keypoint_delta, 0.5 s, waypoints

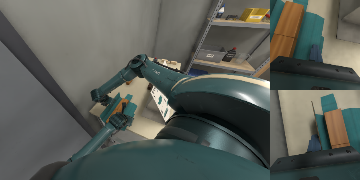R -178 559 443, 18 87 46, 91 3 -41, 0. L -46 587 327, 21 81 55, 91 4 -40, 0. Base. Head -42 44. Camera 605, 0 69 72, 100 0 0

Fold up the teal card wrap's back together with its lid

R533496579492503497500504493 L476471466527518460452516493
